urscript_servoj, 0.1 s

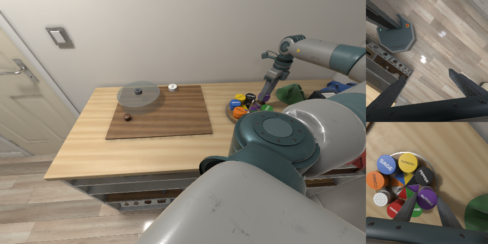R joints 83 122 -91 93 -87 83 -16, 147 -814 92, 0 0 -100, -23 -97 0, 56. L joints -1 116 14 129 118 -83 41, 379 422 273, 0 0 -100, 0 100 0, 128. Torso joints 730. Base. Head -51 49. Camera 101 -62 573, 42 -51 -75, -77 -64 0
servoj([1.4479, 2.1303, -1.5832, 1.6160, -1.5099, 1.4532, -0.2876]) # right
rq_move(144) # right
servoj([-0.0210, 2.0171, 0.2451, 2.2577, 2.0531, -1.4503, 0.7188]) # left
rq_move(0) # left
set_torso([0.730])
set_base([0.000, 0.000, 0.0000])
set_head([-0.8815, 0.8483])

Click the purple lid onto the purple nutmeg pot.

servoj([1.4650, 2.1284, -1.6184, 1.6177, -1.5196, 1.4329, -0.2834]) # right
rq_move(163) # right
set_base([0.000, 0.000, -0.0002])
